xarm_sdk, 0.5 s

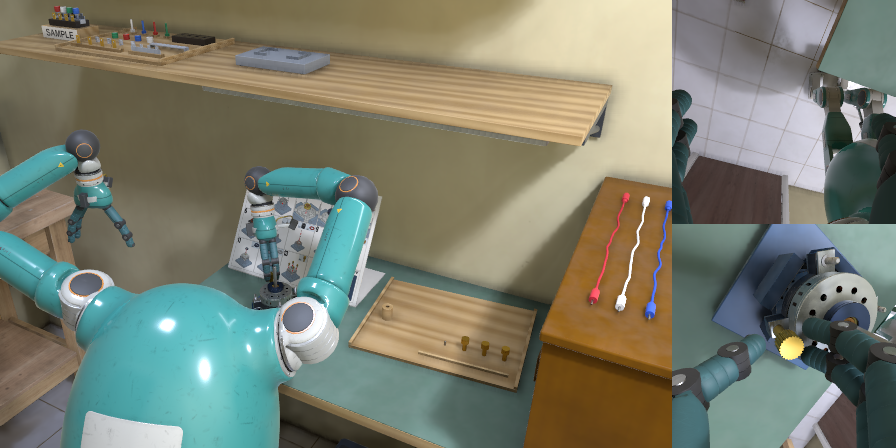R 435 -41 979, -26 -16 -95, -87 -39 30, 26, tips 0 -22 146, 12 21 147, -12 20 146. L 320 341 1094, 0 0 -100, 0 -100 0, 126, tips 0 75 145, 12 -74 147, -12 -74 147. Camera -834 -500 1815, 86 20 -46, 22 -98 0
right.set_servo_cartesian([435.0, -40.7, 978.7, 162.6, -2.2, -64.9])
right.set_gripper_position(174)
right.move_thumb(0.0, -22.2, 145.5)
right.move_index(11.5, 21.2, 146.6)
right.move_middle(-11.5, 20.1, 146.4)
left.set_servo_cartesian([320.0, 341.2, 1094.4, -180.0, 0.0, 0.0])
left.set_gripper_position(850)
left.move_thumb(0.0, 75.1, 145.4)
left.move_index(11.5, -74.0, 146.6)
left.move_middle(-11.5, -74.0, 146.6)

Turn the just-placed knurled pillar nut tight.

right.set_servo_cartesian([432.8, -39.3, 979.1, 170.6, 14.7, -0.9])
right.set_gripper_position(176)
right.move_thumb(0.0, -22.5, 145.5)
right.move_index(11.5, 21.0, 146.5)
right.move_middle(-11.5, 20.6, 146.6)
left.set_servo_cartesian([319.8, 341.5, 1094.7, -180.0, 0.0, 0.0])
